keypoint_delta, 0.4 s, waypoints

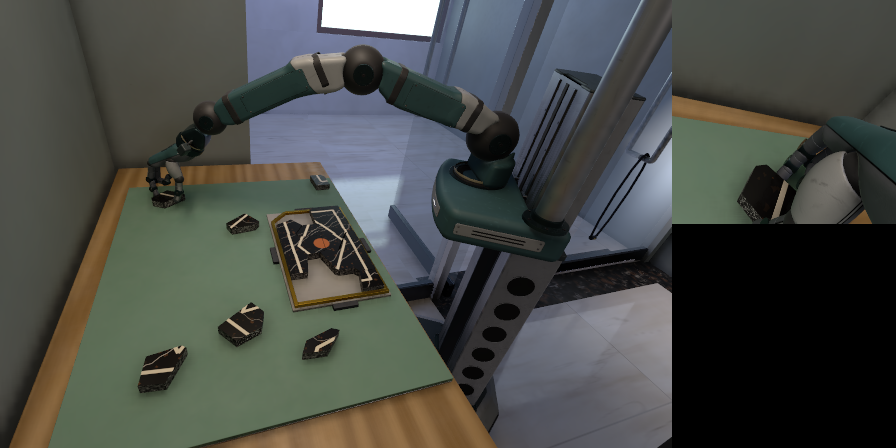R -382 481 774, -6 98 -21, -96 0 28, 29, tips 15 13 124, 15 72 126, 7 43 74. Base. Camera 515, 6 56 83, 99 -11 0

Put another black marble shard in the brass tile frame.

R501500500481500505516500495t501513499i501491498m500500496 B500500500
